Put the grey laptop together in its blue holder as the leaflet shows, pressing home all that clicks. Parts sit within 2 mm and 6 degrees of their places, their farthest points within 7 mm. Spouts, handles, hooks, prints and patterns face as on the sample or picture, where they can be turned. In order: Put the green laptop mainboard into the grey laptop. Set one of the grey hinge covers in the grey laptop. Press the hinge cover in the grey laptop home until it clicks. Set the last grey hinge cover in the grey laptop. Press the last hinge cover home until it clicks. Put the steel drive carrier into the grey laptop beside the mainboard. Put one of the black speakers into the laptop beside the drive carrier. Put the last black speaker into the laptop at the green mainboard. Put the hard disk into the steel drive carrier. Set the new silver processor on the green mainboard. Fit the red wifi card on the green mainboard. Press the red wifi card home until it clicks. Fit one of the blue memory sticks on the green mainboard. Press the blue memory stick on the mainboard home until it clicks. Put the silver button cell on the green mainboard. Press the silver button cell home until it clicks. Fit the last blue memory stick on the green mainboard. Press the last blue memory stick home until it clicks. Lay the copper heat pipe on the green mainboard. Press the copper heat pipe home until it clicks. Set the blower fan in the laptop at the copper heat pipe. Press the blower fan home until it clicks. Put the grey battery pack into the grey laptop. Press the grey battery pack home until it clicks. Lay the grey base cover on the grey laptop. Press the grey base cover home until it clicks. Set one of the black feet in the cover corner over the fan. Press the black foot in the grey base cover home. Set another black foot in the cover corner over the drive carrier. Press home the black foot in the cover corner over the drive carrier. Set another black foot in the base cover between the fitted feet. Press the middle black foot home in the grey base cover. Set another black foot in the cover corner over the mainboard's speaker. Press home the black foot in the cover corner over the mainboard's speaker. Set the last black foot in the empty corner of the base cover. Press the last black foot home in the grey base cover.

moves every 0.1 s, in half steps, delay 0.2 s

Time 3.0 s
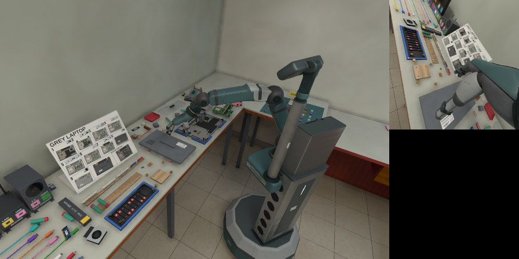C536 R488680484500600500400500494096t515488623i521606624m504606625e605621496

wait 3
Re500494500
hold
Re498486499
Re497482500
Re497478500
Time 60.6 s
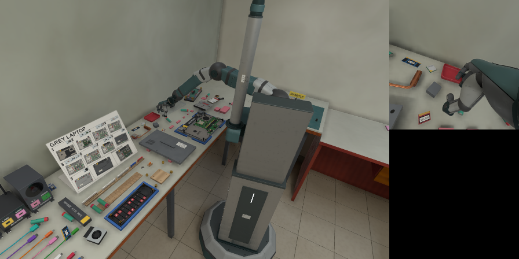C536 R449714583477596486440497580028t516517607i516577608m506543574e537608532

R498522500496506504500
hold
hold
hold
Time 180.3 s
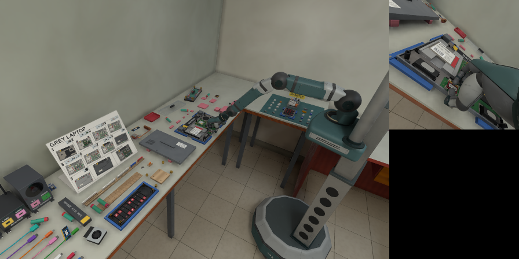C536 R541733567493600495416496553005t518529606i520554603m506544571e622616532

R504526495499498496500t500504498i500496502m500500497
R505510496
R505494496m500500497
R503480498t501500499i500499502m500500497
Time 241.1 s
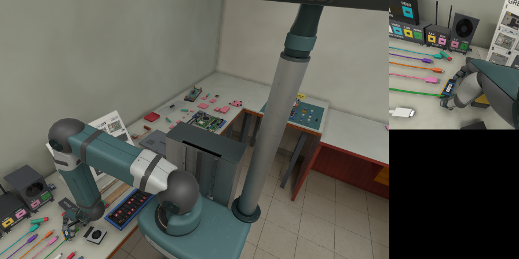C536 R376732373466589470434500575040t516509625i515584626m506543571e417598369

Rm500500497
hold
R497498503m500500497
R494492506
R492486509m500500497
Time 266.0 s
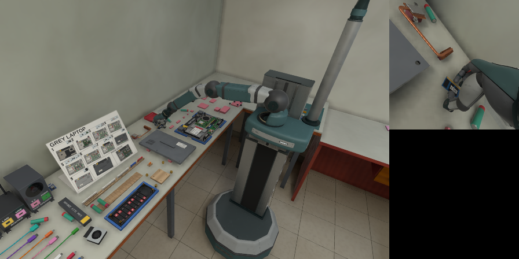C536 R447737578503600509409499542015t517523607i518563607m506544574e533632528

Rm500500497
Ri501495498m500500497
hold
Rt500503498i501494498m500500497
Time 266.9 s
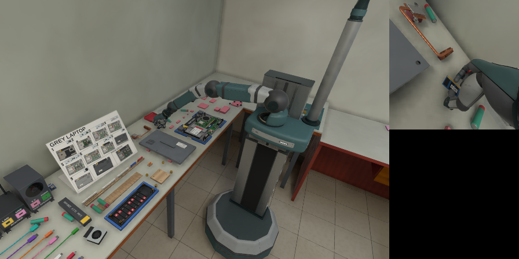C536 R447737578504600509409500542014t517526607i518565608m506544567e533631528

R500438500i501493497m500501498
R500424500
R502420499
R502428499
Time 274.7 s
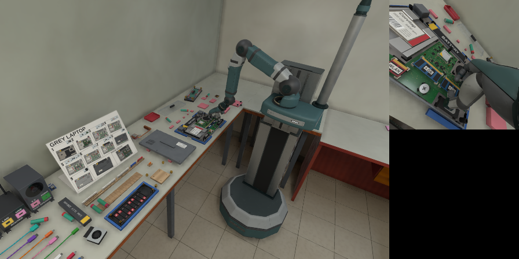C536 R548730596509600499417508555016t517525607i517568608m506543574e577587578

R503490501t500502500i501495500
R502490504t500503500i501495500
R502496504500502500500t500504500i500495500
R504506503t500504500i500495500
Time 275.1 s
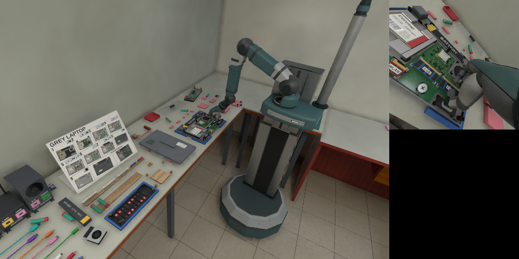C536 R549728596510600499417508555010t517527607i518563608m506543574e578585578

R504510503t500504500i500495500
R502510504i501495500
R501510502t501503500i501495500
R503512501t501504500i501495500
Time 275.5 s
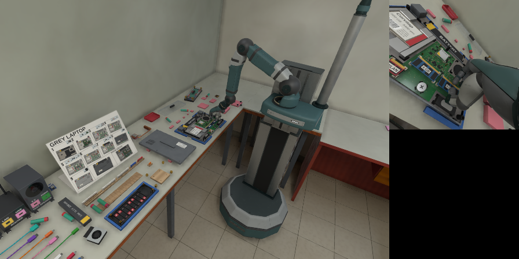C536 R549729597510600499417508556003t517532607i518557608m506543574e578586578

R503516501t500504500
R503520501t500504499i500498499
R502522499t500504499
R504526498t500504500
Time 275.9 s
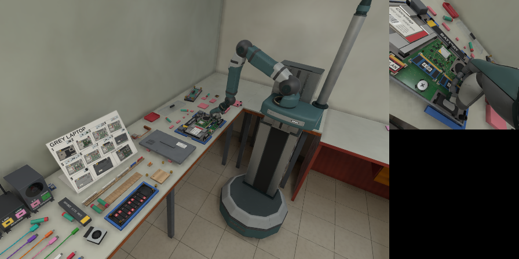C536 R549731597509600499418508556000t518536607i520551608m506543574e577588579

R505532497
R505538497
R505540497498500496500
Rt500502502
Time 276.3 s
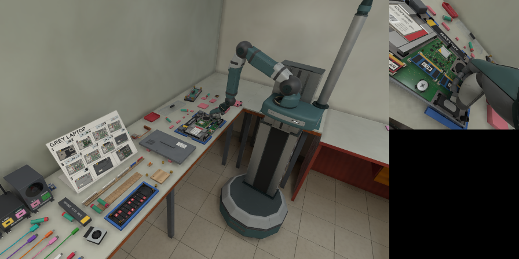C536 R549732597508600500418507556000t518538605i520550604m506543574e577590580

hold
Rt500498502i499504505
R505532497t501499501i499504504
R504508498t501498502i499506505
R503476501t500496503i498510506
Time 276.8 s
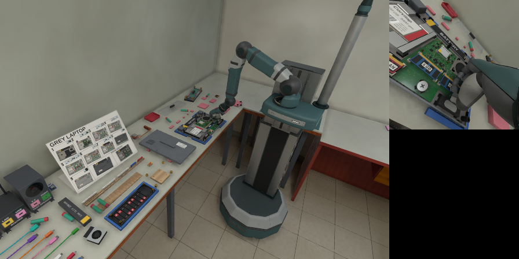C536 R549733597508600499418507557000t517537603i520550602m506543574e576591580

R504434503t500495503i498511505
R508404503t500496501
R509412500i499504500
R504438500
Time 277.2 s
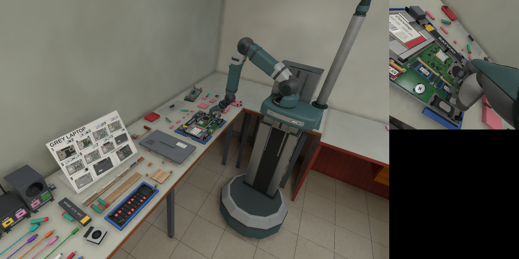C536 R549724597509600499418508556003t518533606i518560608m506543574e579584577

R500470500
hold
hold
R498500501
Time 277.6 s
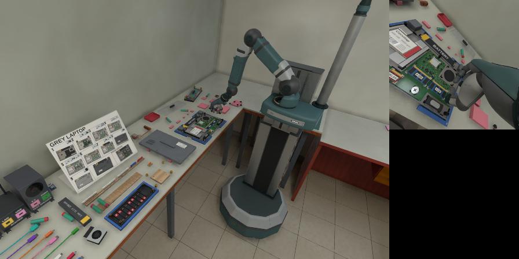C536 R550713597510600499418509556006t518532606i518562608m506543574e585571573

hold
Rt500497505i500503505m500500505
Rt500486514i499516515m499505522
Rt501469518i500531517m497528544
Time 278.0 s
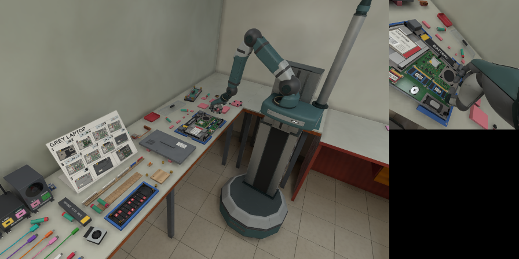C536 R550713597510600499418509556006t518532606i518562608m506543574e585571573

Rt499465512i505537510m498552544
Rt498474504i505523502m498551527
Rt497485499i506509499m503537508
Rt498491498i503505499m503519500
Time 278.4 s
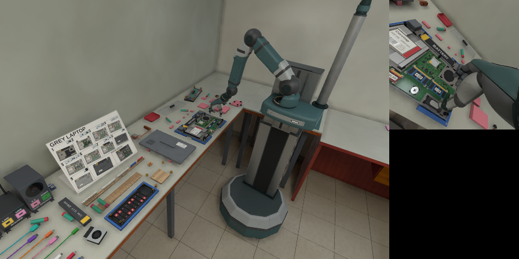C536 R550713597510600499418509556074t518499625i519599626m503578623e585571573

Rt499495499i502504499
hold
Rm500501500 B500500497
B500500491
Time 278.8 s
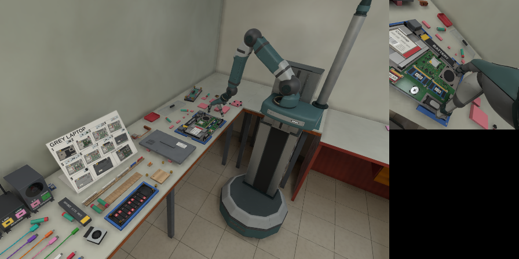C536 R550713597510600499418509556096t515488623i524606624m506606625e585571573

B500500489
B501500493
B508500495
B519500492
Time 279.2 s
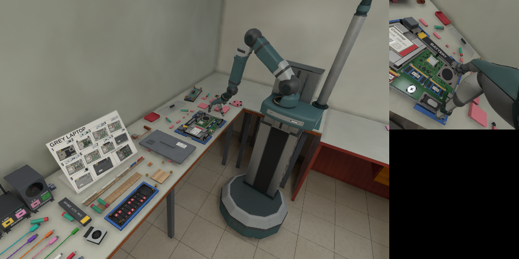C536 R551713599510600499419509558096t515488623i524606624m506606625e586571574

B531500486
B541499482
B551499477
B558499475
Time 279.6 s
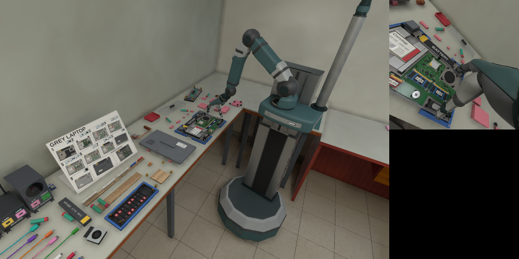C536 R547713595510600498421509560096t515488623i524606624m506606625e582571570

B563498472
R500500500 B566498470
B567498471
B566498472
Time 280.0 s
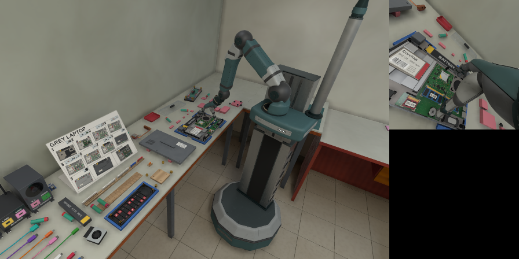C536 R535713584510600498426509566096t515488623i524606624m506606625e569571557

B562498472
B557499476
B549499480
B540499482
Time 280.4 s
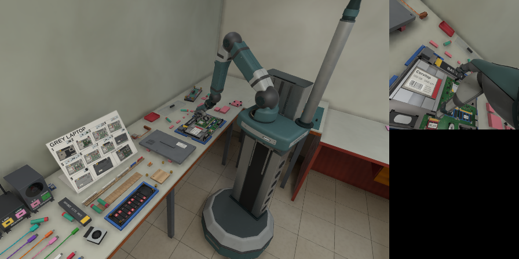C536 R521713572509600497432509572096t515488623i524606624m506606625e552571543

B529499486
B517500493
hold
hold
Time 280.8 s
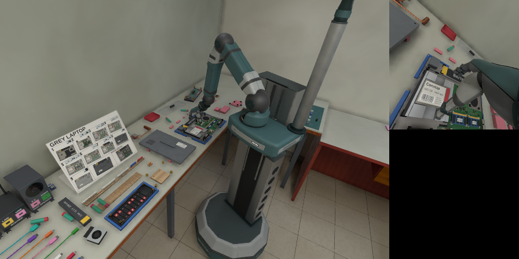C536 R512713566509600497435509576096t515488623i524606624m506606625e541571535

hold
R499500499
hold
hold
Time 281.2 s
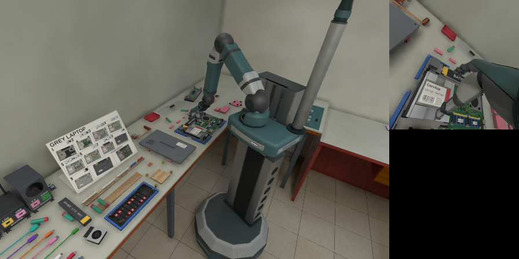C536 R512713566509600496435509576096t515488623i524606624m506606625e540571534

hold
R476500494500496500500t500508501i500488501m500491500
R450500489500492503500t500512501i500485501m500488500
R425502482500488503500t500513501i500491501m500488500
